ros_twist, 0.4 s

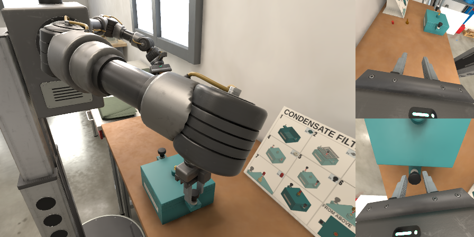R 322 -393 935, 0 0 -100, 95 31 0, 40. L 487 240 1035, -2 -85 -53, -100 1 1, 40. Base. Camera 81 -813 1454, 36 80 -48, 91 -41 0

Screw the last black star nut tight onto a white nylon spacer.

right_twist: {linear: {x: 0.000, y: 0.000, z: 0.000}, angular: {x: 0.00, y: 0.00, z: 0.01}}
right_gripper: {position: 0.000}
left_twist: {linear: {x: 0.000, y: 0.000, z: 0.000}, angular: {x: 0.00, y: 0.00, z: 0.00}}
left_gripper: {position: 0.040}
cmd_vel: {linear: {x: 0.000, y: 0.000}, angular: {z: 0.000}}
